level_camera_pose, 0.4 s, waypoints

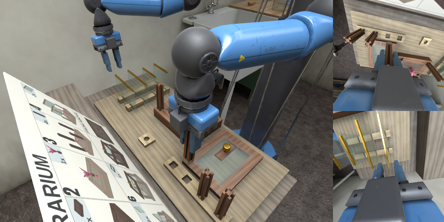R -213 361 674, 9 99 -12, -79 0 -62, 33. L 50 351 284, 3 100 3, -62 0 78, 23. Base. Camera 540, -1 67 75, 100 2 0
R447590419509599488421500438033 L513588321503600503438500578023 B500500500

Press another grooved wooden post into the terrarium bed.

R447590419509599488421500439033 L513583344504600503438500579000
